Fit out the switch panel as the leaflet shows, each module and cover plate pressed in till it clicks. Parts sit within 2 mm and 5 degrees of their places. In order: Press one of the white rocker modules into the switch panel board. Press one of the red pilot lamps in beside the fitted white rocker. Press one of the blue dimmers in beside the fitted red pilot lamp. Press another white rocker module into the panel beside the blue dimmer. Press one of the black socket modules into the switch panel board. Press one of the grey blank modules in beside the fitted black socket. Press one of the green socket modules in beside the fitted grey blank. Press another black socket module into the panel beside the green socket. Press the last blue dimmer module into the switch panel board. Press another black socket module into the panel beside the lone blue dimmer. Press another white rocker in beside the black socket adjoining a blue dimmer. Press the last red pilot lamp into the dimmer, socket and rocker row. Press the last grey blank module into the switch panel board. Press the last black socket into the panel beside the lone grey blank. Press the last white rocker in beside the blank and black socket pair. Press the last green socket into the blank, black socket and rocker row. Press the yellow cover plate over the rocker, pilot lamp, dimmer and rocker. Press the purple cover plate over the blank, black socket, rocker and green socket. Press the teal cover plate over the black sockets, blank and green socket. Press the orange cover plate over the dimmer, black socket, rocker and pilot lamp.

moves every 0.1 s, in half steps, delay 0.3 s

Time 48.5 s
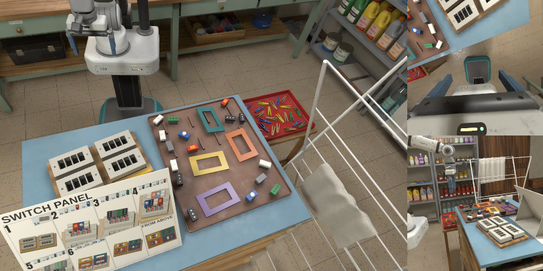C554 R422655440500600500401500489110e410574530

hold
B500500502
B500500508
B500500517
B500500528
R501500502 B500500539
B500500550
B501500559
R501500502 B501501570
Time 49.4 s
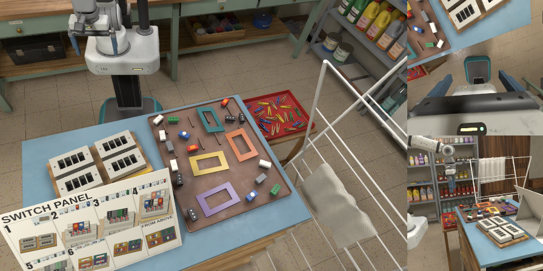C554 R424655441500600500401500487110e410574530

B501501579
R503500500 B500501589
B501502597
B502503603
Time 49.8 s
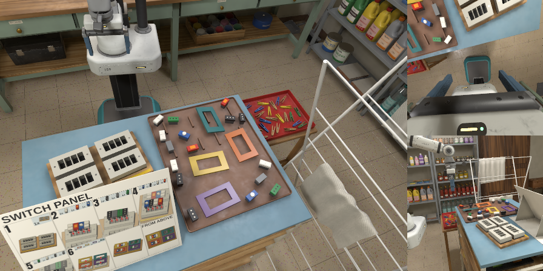C554 R435655443500600500403500476110e411574531

B501502610
R499500498500498500500 B499501614
B502505613
R510502499 B502506611
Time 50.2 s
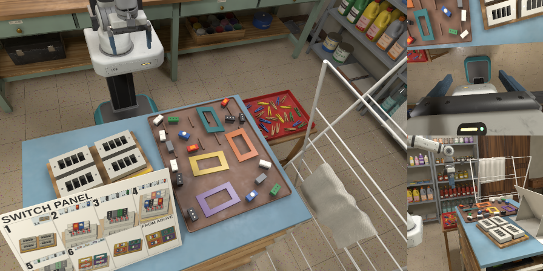C554 R455655450500600500409500458110e414574531

B498501606
B499504609
B500508603
B497504602
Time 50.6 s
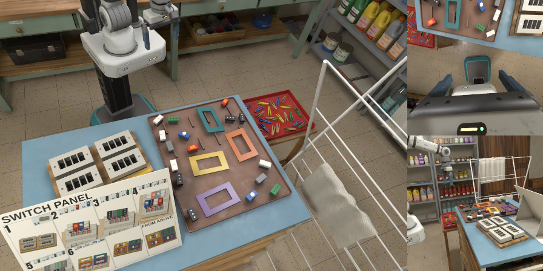C554 R479655465499600500424499435110e417574533

B498505607
B504511597
B503507587
B501502579
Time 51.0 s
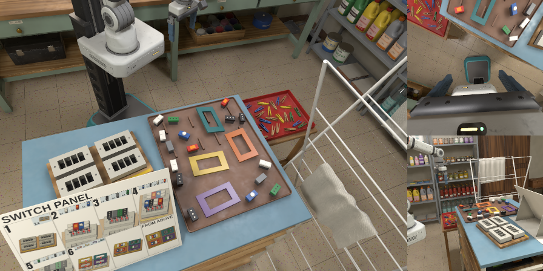C554 R494655484499600500443499418110e418574534

B503506577
B502507572
B500504565
R485496489 B501505562
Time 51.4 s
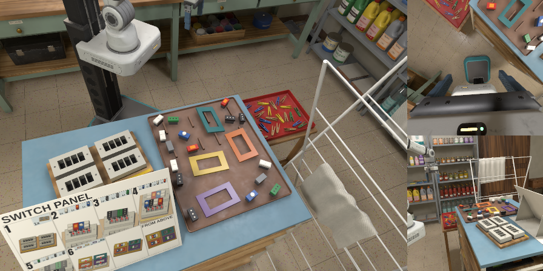C554 R505655504499600500461499408110e420574537

B501508552
R511504506 B499506544
B499505538
R495496497502502499500 B499507528
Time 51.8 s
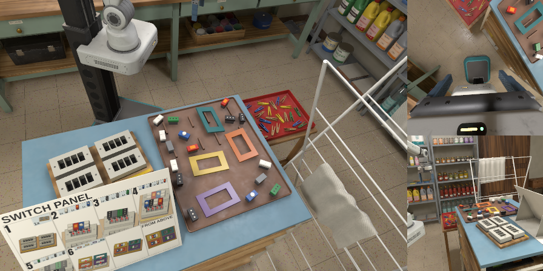C554 R509654521500600500478500402110e422574540

R507504505
R500502497
R495498494
hold
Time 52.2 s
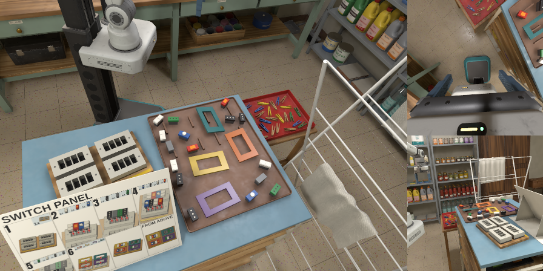C554 R512655530500600500485500401110e422574541

hold
hold
hold
R501500502
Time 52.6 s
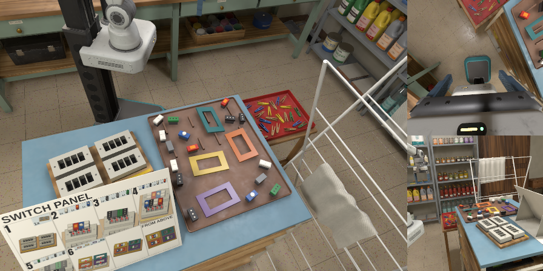C554 R512655531500600500486500401110e422574541

hold
hold
B500500500
B501500497
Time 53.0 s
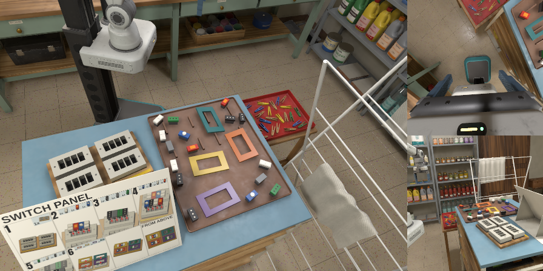C554 R512655531500600500486500401110e422574541

B502500489
B505500478
B508500463
B512499448
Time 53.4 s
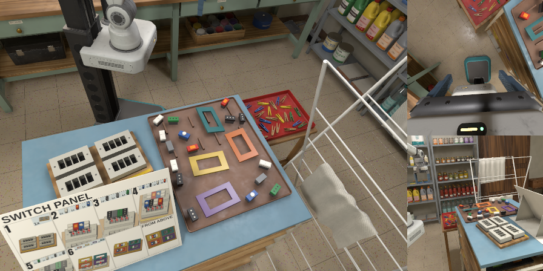C554 R513655531500600500486500401110e423574541

R500500497 B515499434
B518498422
B520498411
B523497401
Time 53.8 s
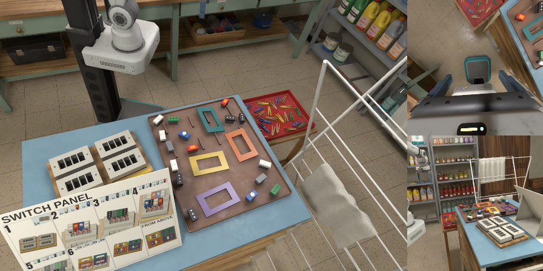C554 R515655527500600500483500401110e427574539

R499500498 B526495391
R500502494500502500500 B527495383
B527495379
B529493376
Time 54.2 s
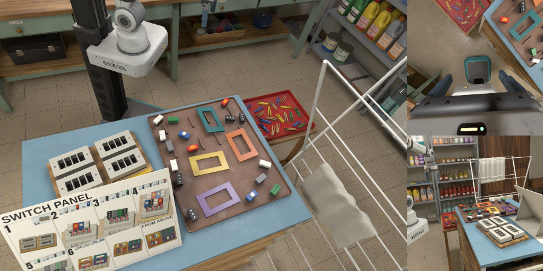C554 R520655511500600500470500405110e434574535

B532489382
R502504487 B529494388
B528493389
B531486407
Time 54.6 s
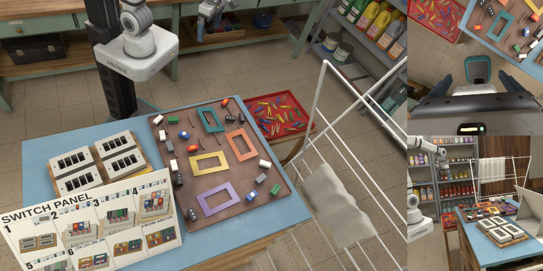C554 R520654484500600500447500415110e443574526

R499508474 B525491420
B521492424
B522485446
B519484448
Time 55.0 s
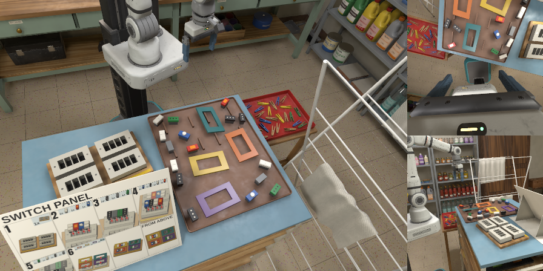C554 R509655445500600501423501436110e450574515

B515487449
B514484458
R497500497500498500500 B511482466
B507483472
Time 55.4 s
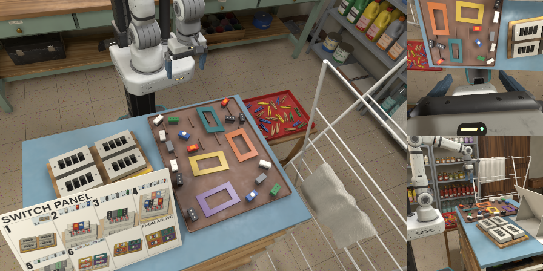C554 R498655424500600501411501454110e455574506

R505498509 B504482478
B502480488
hold
R503498503
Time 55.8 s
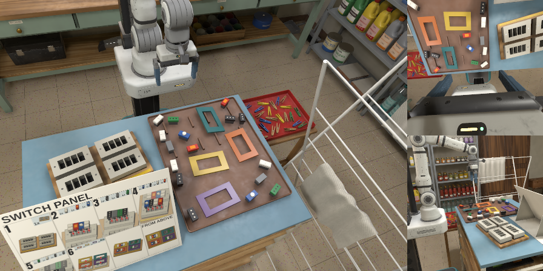C554 R492655416500600500407500463110e457574500

hold
hold
hold
hold
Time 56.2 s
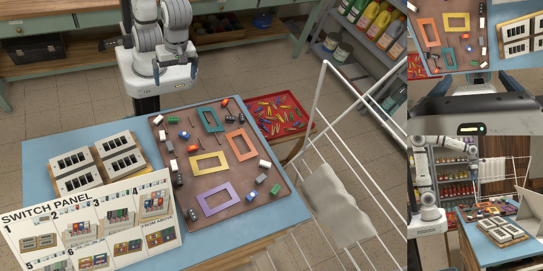C554 R491655416500600500407500464110e457574499

hold
hold
hold
R501496489498508501500 B500500500
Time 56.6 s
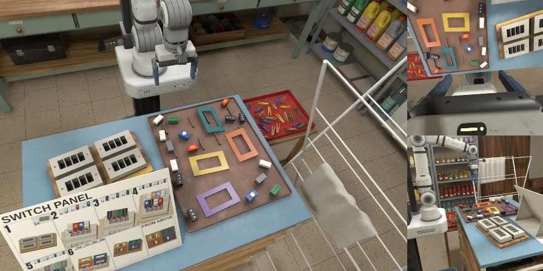C554 R491655415500600500407500464110e457574500

R500492476496516501500
R500490460494522502500
R499488450493528504500
R501486443491534505500
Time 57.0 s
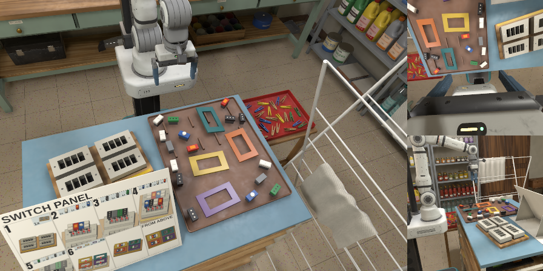C554 R491655415500600500406500465110e457574499

R501482441490536504500
R501482441489536502500
R500484439487538500500
R500484439487538500500
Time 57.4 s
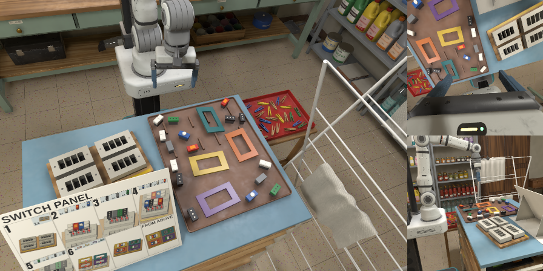C554 R491652407497600496402497483110e459575493

R500482439487536500500
R500482439487536500500
R501482441489536499500
R501484441487536498500
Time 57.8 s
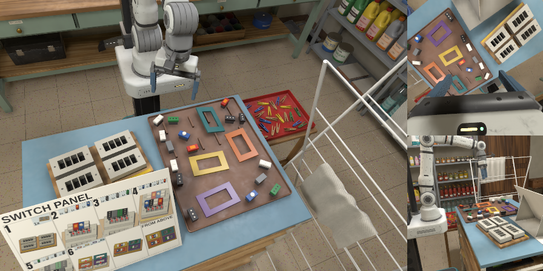C554 R491648392493599488401495514110e462575485

R500484439486536499500
R500482439486536499500
R501482441486534496500
R500482439485534495500
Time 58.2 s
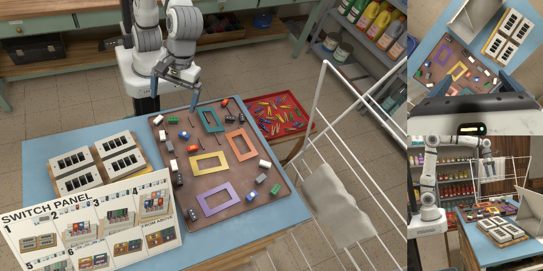C554 R491645381490598483407497537110e465577477

R500482439483534496500
R501482441483536496500
R503484439485536495500
R500482439485534495500
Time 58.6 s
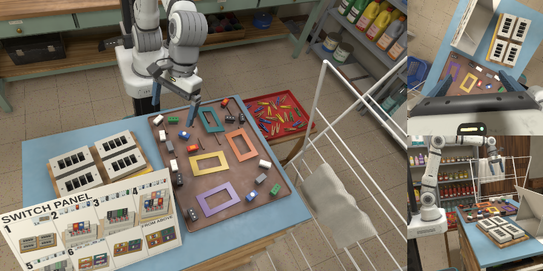C554 R491641366486596475422505562110e468580469

R500482439483534493500
R500482439483534493500
R500482439483532493500
R500482439482532492500
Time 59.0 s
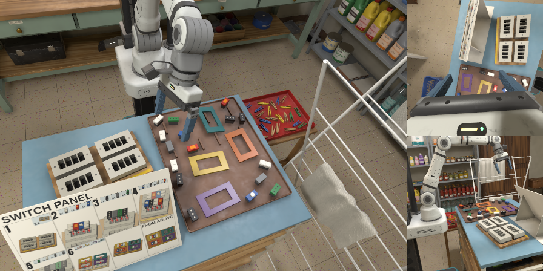C554 R492638355483594470439514578110e471583460

R500482439482532492500
R501482441481532490500
R501482441481532490500
R501482441481532490500
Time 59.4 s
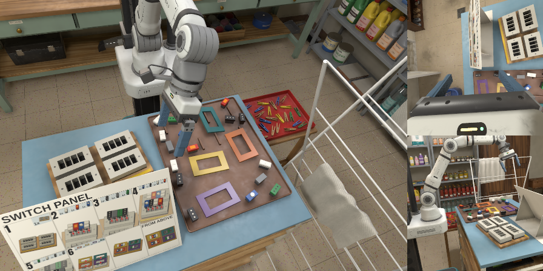C554 R492634342479591464460526588110e474589450

R501482441481532490500
R501484446484528490500
R500486455485522492500
R500490466489516494500
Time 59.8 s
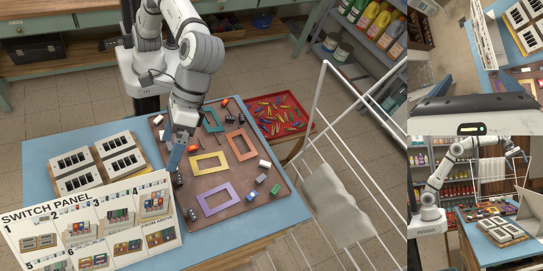C554 R492630330476587457485540590110e477596441

R500492479492512497500
R501496489
hold
hold
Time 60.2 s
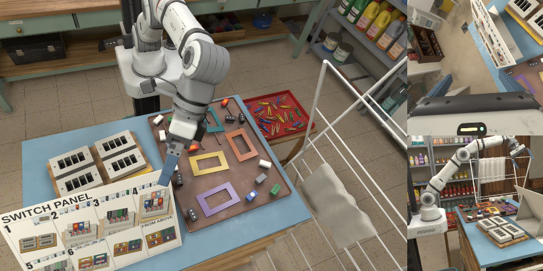C554 R492627319473584452506551586110e480604431

hold
hold
R496512520502502496500
R491526542505504493460
R488540569508506493460
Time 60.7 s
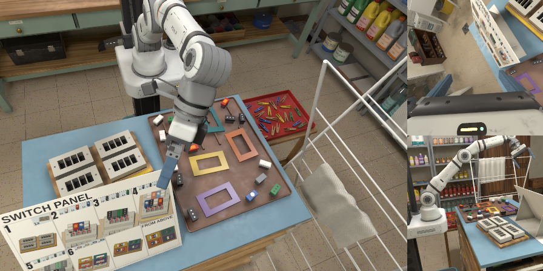C554 R492627317472583452509552585110e481606430

R487554583509508492460
R486564588512508490460
R483564594513510491460
R483566597513510491500
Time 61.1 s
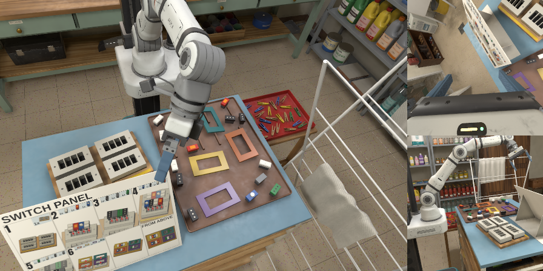C554 R491631325473585455513550586106e477597439

R486566597513510491500
R485566595513510491500
R483566594513510491500
R483566594513510491500
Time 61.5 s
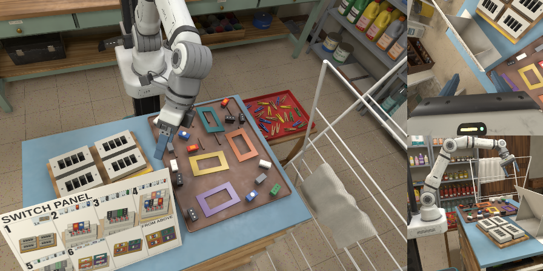C554 R488645344476590463521542588070e472586454

R485564595513512491500
R485564595515512493500
R485564595515510493500
R485564592515510493500
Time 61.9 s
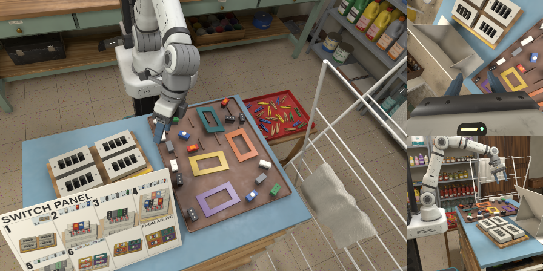C554 R484660364480594473530532590057e468581466

R483564594515510493500
R483564594513512494500
R483564594513512494500
R485564595513510494500
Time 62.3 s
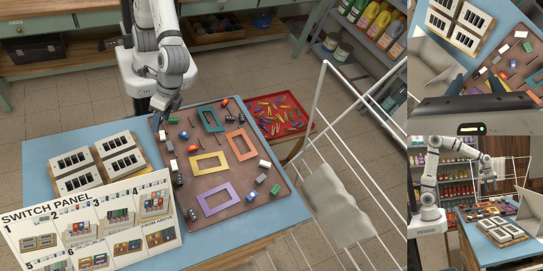C554 R481673384484597484539522590057e465578474

R486564594513510494500
R485566592513510494500
R485568587515510495500
R487570577513510497500
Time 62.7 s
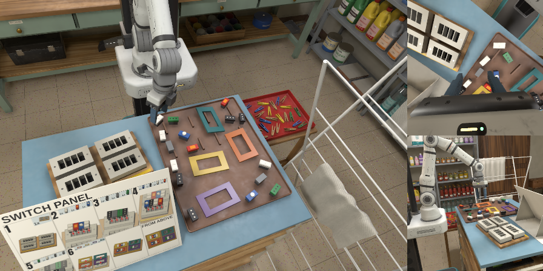C554 R478687403487599494547511588057e463576481

R491570563510508496500
R494562542506504498500
R496548522504502499500
R498532507
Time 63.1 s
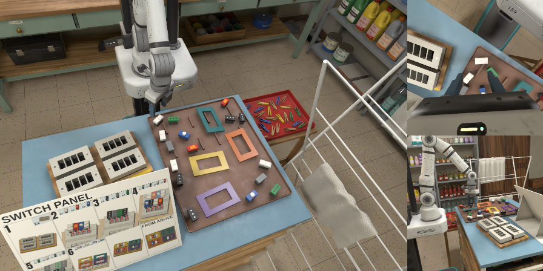C554 R475702422491600504553502585057e462576481

R498518501
R498510501
R500508500
R500506500
